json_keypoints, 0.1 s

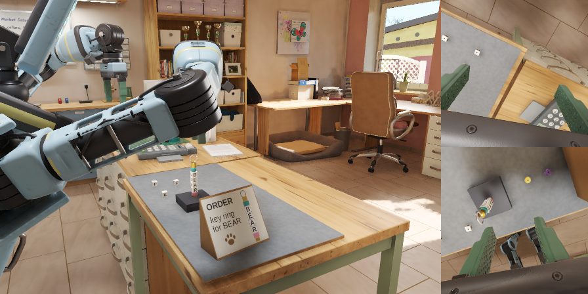R 514 -200 230, -1 -2 -100, -34 -94 2, 50. L 458 196 307, 0 0 -100, 0 100 0, 110. Base. Camera -3 -913 425, 62 74 -25, 77 -64 -1
{"right": {"points": [515.2, -198.3, 349.9, 526.3, -167.2, 229.3, 502.6, -233.1, 230.5]}, "left": {"points": [457.9, 196.0, 427.0, 457.9, 261.0, 307.0, 457.8, 131.0, 307.0]}, "base": [0.0, 0.0, 0.000]}

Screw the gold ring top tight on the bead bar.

{"right": {"points": [513.6, -201.3, 353.1, 524.5, -170.3, 232.5, 500.8, -236.3, 233.8]}, "left": {"points": [458.0, 196.1, 427.0, 458.0, 261.1, 307.0, 458.0, 131.1, 307.0]}, "base": [-0.1, 0.1, 0.000]}
